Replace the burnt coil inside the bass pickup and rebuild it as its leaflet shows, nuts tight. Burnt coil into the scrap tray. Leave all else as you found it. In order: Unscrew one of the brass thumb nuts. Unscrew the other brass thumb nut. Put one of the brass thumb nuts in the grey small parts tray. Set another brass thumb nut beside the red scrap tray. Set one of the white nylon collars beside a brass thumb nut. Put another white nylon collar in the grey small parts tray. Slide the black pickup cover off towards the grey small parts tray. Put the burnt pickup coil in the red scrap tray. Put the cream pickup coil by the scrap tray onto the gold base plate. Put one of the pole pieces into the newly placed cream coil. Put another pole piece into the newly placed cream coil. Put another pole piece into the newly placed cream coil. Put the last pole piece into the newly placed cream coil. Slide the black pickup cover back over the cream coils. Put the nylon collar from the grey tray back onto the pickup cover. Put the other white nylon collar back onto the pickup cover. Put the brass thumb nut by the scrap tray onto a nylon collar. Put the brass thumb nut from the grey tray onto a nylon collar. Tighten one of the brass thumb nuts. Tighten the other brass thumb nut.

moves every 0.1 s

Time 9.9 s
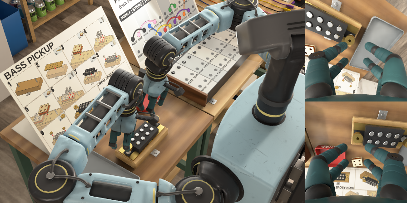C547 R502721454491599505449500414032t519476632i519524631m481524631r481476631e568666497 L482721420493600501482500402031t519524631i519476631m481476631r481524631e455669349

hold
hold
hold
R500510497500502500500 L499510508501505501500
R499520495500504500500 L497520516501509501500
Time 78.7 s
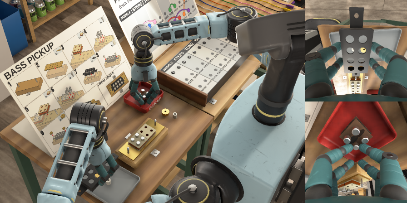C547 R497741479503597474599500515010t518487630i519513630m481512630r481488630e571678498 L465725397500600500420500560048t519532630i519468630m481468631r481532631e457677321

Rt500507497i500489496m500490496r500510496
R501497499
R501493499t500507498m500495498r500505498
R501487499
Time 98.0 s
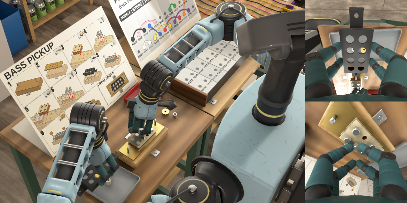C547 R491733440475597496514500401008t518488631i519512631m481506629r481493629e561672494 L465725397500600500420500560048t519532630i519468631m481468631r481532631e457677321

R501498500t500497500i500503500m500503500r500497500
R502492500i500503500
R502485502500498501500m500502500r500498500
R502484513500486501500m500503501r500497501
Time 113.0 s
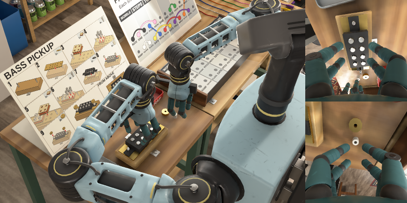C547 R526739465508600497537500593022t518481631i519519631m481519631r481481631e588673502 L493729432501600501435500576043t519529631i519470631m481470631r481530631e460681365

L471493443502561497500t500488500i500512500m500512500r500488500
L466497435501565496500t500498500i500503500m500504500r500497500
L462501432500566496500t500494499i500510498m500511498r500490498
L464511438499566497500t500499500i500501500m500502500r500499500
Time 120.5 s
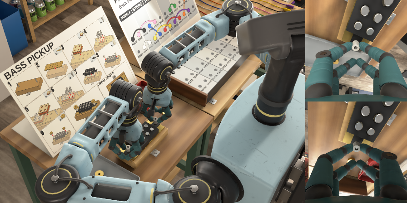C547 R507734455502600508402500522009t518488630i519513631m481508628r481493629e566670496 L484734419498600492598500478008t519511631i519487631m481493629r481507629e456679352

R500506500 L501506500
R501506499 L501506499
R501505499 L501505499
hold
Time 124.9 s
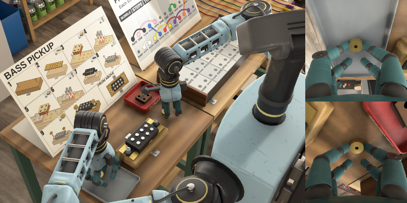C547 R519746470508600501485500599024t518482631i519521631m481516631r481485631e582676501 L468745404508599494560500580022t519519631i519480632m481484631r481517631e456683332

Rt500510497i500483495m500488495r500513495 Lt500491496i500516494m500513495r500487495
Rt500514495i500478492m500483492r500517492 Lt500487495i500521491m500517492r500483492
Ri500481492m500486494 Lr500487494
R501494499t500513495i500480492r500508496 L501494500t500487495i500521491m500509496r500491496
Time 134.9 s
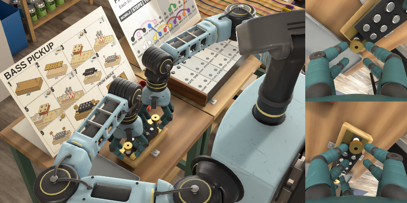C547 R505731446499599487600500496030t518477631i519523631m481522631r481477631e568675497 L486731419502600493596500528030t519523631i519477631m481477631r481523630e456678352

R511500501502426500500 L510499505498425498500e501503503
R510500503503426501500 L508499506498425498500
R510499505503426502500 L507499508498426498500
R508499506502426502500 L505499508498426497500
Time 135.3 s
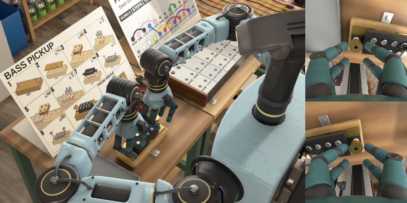C547 R509731448507600494566500575030t518477631i519523631m481523631r481477631e566675496 L489731422510599496538500593030t519523631i519477631m481477631r481523630e456679352

R506500508502426502500 L502499509499426497500
R504500509501426502500e501494501 L500499509500426497500
R502500510501426503500e502493501 L498499509501426498500
R500500510500426502500 L496500508501426499500
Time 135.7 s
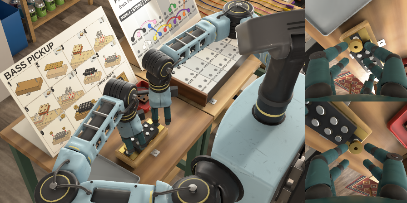C547 R510731451506600501483500599030t518477631i519523631m481523631r481477631e567673497 L489731425512599506452500588030t519523631i519477631m481477631r481523630e456681350

R497500509500425502500 L494500507501426500500
R495500508500425501500 L492499505500425500500
R493499507500425500500 L492499504500425500500
R491499505501426499500 L491500502499425500500
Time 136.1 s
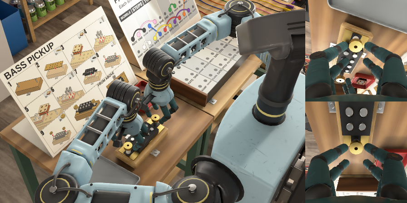C547 R507732454502600505412500548030t518477631i519523631m481523631r481477631e568672497 L486731427502599513402500517030t519523631i519477631m481477631r481523630e457682349

R490499503501426499500 L491500499498426500500
R490499500502426500500 L491500497498426499500
R491499498502428500500 L492500496498429499500e502503507
R494499497502448501500 L495500496499448499500
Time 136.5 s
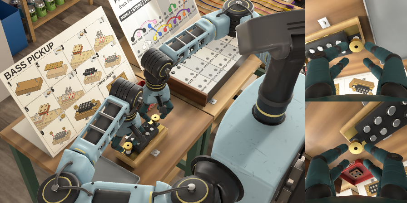C547 R504731454497600507406500465030t518477631i519523631m481523631r481477631e566671496 L482731427494599508423500437030t519523631i519477631m481477631r481523630e457684351

R497499498501472500500 L497500497499472500500
hold
hold
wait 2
Rt500505500i500494500m500496500r500504500 Lt500495500i500505500m500505500r500496501
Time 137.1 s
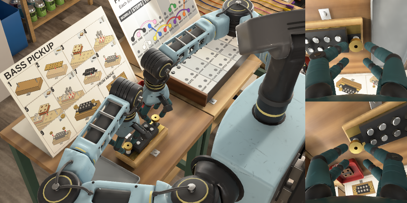C547 R503731454496600507413500451030t518477631i519523631m481523631r481477631e566670496 L482731426493600506433500426030t519523631i519477631m481477631r481523630e457684352

hold
Rr500504500 Lt500495500i500505500m500505500
Rt500499500i500499500m500496501r500504501 Lt500495500i500505500m500505500r500495500
Rm500496501r500504501 Lt500497499i500505498m500504498r500495498
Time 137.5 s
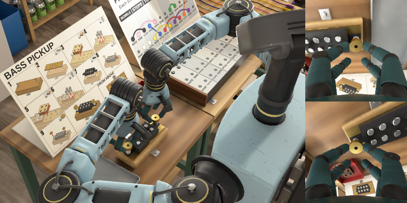C547 R503731454496600507413500451024t518480631i519520632m481519631r481481631e566670496 L482731426493600506433500426021t519519631i519481632m481482631r481519631e457684352

R501500500500504500500t500504499i500493498m500496499r500504499 L502499500500504500500t500493497i500513495m500511496r500488496
R504500501499525500500t500510497i500485495m500490496r500510496 L504499502501524501500t500488495i500520492m500516493r500483493
R508500501499548500500t500514495i500479491m500484492r500516492e502501501 L507499503502548501500i500520492m500515494
R511500501498565500500t500514495i500479491e503502501 L509498503503565501500t500487495i500520492m500511495r500489495
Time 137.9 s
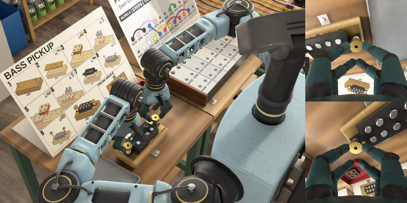C547 R504731455498600507403500474020t518481631i519517631m481509628r481491628e566671496 L483731427494599509417500444018t519518631i519483631m481494627r481506627e457684351

R512500499498572500500t501514495i500479491m500490495r500510495e503502501 L511498501502572501500m500508497r500493497
R511500496499574500500m500494497r500506497e502502501 L511499499502574500500
R510500494500574500500 L511499497501574500500
R509499492500574500500 L510499495501574500500
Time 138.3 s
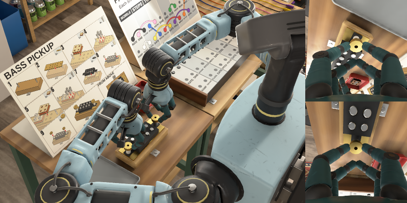C547 R508732454503600504418500557019t519482630i519517631m481506626r481494626e567671497 L486731427504599513404500527018t519517630i519483631m481494627r481506627e456682349

R507499490500574500500 L509499493501574500500
R505499489500574499500 L507499492500575500500
R502499488500575498500 L505499490500575501500
R499499488500575497500 L503499490500575502500
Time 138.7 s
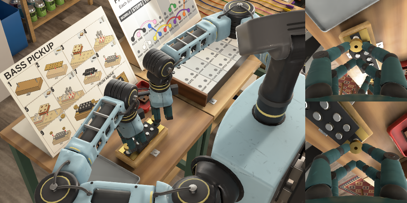C547 R510732451506600500493500600019t519482630i519517631m481506626r481494626e567673497 L489731425512599505461500592018t519517630i519483631m481495627r481506627e456681350

R497499489499575497500 L501499489500574503500
R495499490499574497500e498502499 L499499489500574503500
R493499492498574498500e501502500 L497499490501574503500
R492499494498574498500e503502501 L494499491502575503500
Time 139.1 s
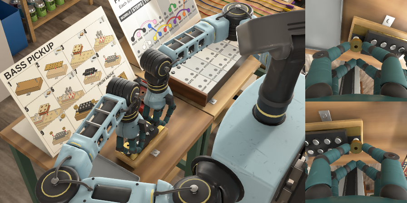C547 R508731447507599493573500568019t519482630i519517631m481506626r481494626e566674496 L489731421509599495547500588018t519517630i519482631m481495627r481506627e457680352

R491499496497574499500e506504502 L493499492502575503500
R490499498497575500500e508504503 L491499494502575502500
R490499500498575501500e508503503 L490499497502574501500
R491500502499574501500e507501503 L490499499502574500500
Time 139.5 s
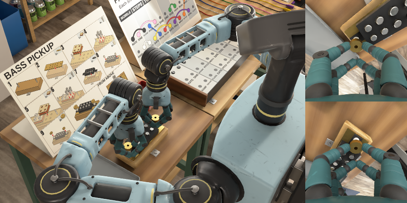C547 R505731446498599487599500486019t519482630i519517631m481506626r481494626e568676497 L486732419501600493598500519018t519517630i519482631m481495627r481506627e456678352

R492500505499574500500e505500502 L490499501502574500500
R493500506500574500500 L490499504502575500500
R495500508500574499500 L492499506501575500500
R497500509500574499500 L494499508500574501500
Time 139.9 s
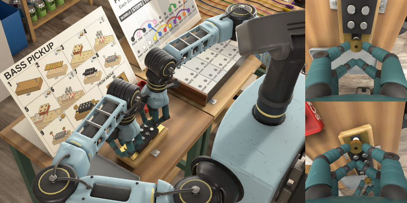C547 R502731448489599493552500414019t519482630i519517631m481506626r481494626e569676497 L482732420497600496576500435018t519517630i519483631m481495627r481506627e456676351

R499500510500575499500 L496499510499574501500
R501500510500575498500 L498498511499574502500
R503500509500571498500e494500498 L500498510500571502500
R503500506500550498500 L501499507500550502500
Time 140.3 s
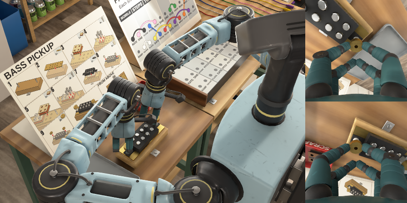C547 R501732452490599503466500406019t519482630i519517631m481506626r481494626e568677497 L481732423493600500499500400018t519517630i519483631m481495627r481506627e456674352

R502499503500526499500 L502499504500526501500
hold
hold
hold
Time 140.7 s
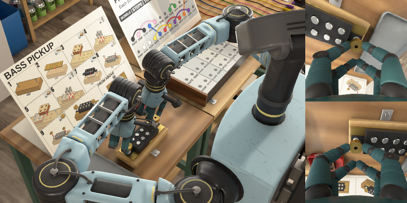C547 R501732453492600506446500416019t519482630i519517631m481506626r481494626e567676496 L481732424492600502476500403018t519517630i519483631m481495627r481506627e456674353

Ri501479491
Rt500507498i501489496m500497499r500503499 Lt500493498i500510496m500504498r500496498
Rt499500500i500499500m500501500r500501500 Lt500499500i500499500m500501500r500501500
R501500498500487501500t500498500i500502500m500502500r500498500 L501499498500487499500t500502500i500498500m500498500r500502500
R500500494500463502500t500496500i500504500m500504500r500496500 L501499494500463499500t500504500i500496500m500496500r500504500
R499500492501442502500i500504500r500496500 L501499491501441498500t500505500i500495500m500489502r500509502
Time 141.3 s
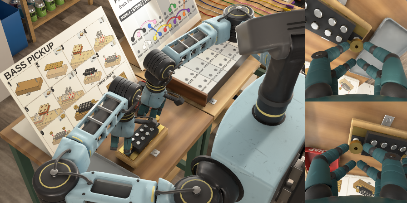C547 R501732452489599503469500405026t519479631i519521631m481509627r481491627e567676497 L481732423493600500501500400025t519521631i519480631m481492627r481510628e456674353

R500499490501430502500m500503500 L503500489501430498500t500505500m500488503r500511503e499502495
R502499490500427502500m500507502r500493502 L505500489501427498500t499503500i500498500m500488503r500511503
R504499490500426502500m500509503r500491503 L506500490500426499500t499500500m500492502
R506499491499426501500m500510503r500490503 L509500492500426500500t500498500m500495501r500505501
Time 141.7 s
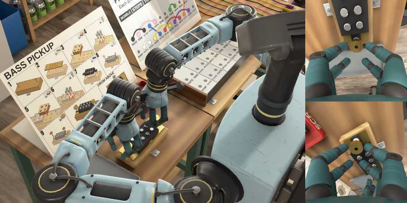C547 R502731448489599493552500415029t519478631i519523631m481516629r481484629e569676497 L482732420497600496577500436031t518524631i519477631m481480631r481521631e456675351

R507499492499426501500r500492502e500498500 L510500495499425500500
R509499494500425500500m500505502r500495502e497497499 L511499497499425500500t500499500m500498500
R510500495501425500500r500497501e494496498 L511499499498425500500
R511500497502425500500m500502501 L511499501498426500500
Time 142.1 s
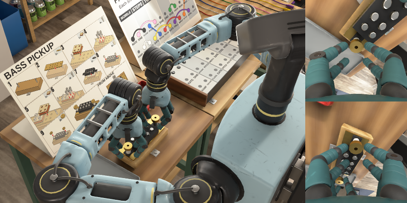C547 R505732446498599487599500487029t519478631i519523631m481522631r481478631e569675497 L486732419501600493598500520030t519523631i519477631m481477631r481522631e456677352

R510500499502426500500 L510499504498426499500
R510499502502426501500 L509499506498426498500
R509500504502426501500 L507500507498426497500
R508500506502426502500 L505499508498426497500
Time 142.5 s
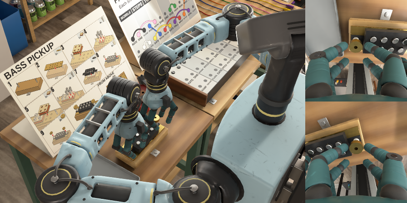C547 R508732447507599492572500569029t519478631i519523631m481522631r481478631e566675496 L489731421509599496546500589030t518523631i519477631m481477631r481523631e457679352

R507500508502426503500 L503499509499426497500
R506500509502426503500 L501499509500425498500
R503500510501426503500 L499499509501425498500
R500500510500425502500e503494502 L497500508501426498500
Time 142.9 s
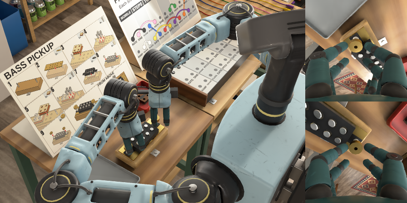C547 R510732451506600500492500600029t519477631i519523631m481522631r481478631e567674497 L489731425512599506460500591030t518523631i519477631m481477631r481523631e457681350

R498499509500425502500e503493502 L495499507501426499500
R496499508500425501500 L493499506500426499500
R494500507500426500500 L493500504500426500500e500500500
R492499506501426500500 L492500502499426500500
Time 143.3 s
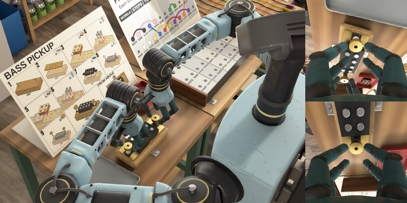C547 R508732454503600504417500556029t519477631i519523631m481522631r481478631e567672497 L486731427503599513404500527030t518523631i519477631m481477631r481523631e456683349

R491499504501426500500 L491500500498426500500
R490499501502426500500 L491500498498425499500
R490499498502426500500 L491500497498425499500
R492499497502439500500 L493500496498439499500
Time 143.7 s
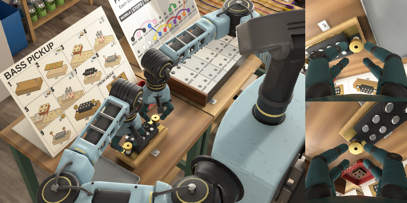C547 R504732454498600507404500472029t519477631i519523631m481522631r481478631e566671496 L483731427494599509419500442030t518523631i519477631m481477631r481523631e457684351

R496499498502462500500 L496499497499463500500
hold
R500500499
L501500499500499500500
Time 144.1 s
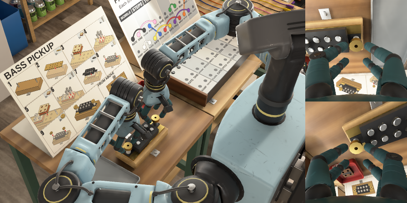C547 R503732454496600507413500451029t519477631i519523631m481522631r481478631e566670496 L482731426492599507433500425030t518523631i519477631m481477631r481523631e457684352

hold
hold
Rt500504500i500494499m500495500r500504500 Lt500495500i500505500m500504500r500495500
hold
Rt500504500i500494500m500495500r500504500 Lt500495500i500505500r500495500
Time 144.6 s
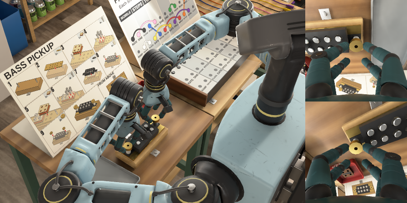C547 R503732454496600507413500451023t519480631i519519631m481519631r481480631e566670496 L482731426492600507434500425023t518520631i519480631m481480631r481519631e457684352

Rt500499500i500500501m500495500r500504500 Lt500501500i500501500m500504500r500495500
Rt500502499i500497499m500498499r500502499 Lt500501500m500504501
R501499500499505500500t500507498i500489496m500491497r500509497 L502499500500504500500t500499499i500502499m500500501r500499499
R504499501499525500500t500512496i500482493m500485494r500515494 L504499501501525501500t500493498i500510497m500506498r500493497
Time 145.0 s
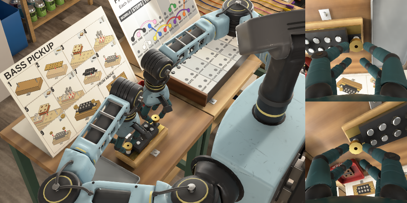C547 R503732454497600507411500454021t519481631i519518631m481513629r481486629e566670496 L482731426493600507431500428023t518520631i519480631m481483631r481515631e457684352

R508499502498548500500t500513496i500480492m500484493r500516494 L507499503502548501500t500488496i500517494m500513494r500487494
R510499501498565500500t500514496i500480492m500488495r500512495 L509499503502565501500t500486495i500520492m500517492r500483493
R511499499498572500500e504501502 L510499502502572501500
R511499496499574500500 L511499500502574500500t500487496i500520492m500508497
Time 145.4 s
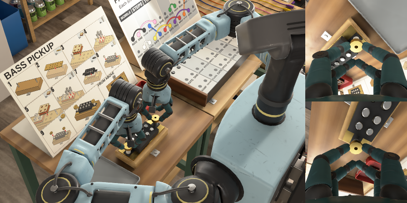C547 R506732455501600505404500527020t519482631i519517631m481505627r481494627e567671497 L485731428499599512400500494019t519518630i519483631m481493627r481505626e457683350

R510499494499574500500t500513495 L510499498502575500500
R509499492500574500500 L510499495501574500500e499494499
R507499491500574500500 L509500494501574500500e499494501
R505499490501575499500 L507500492500574500500
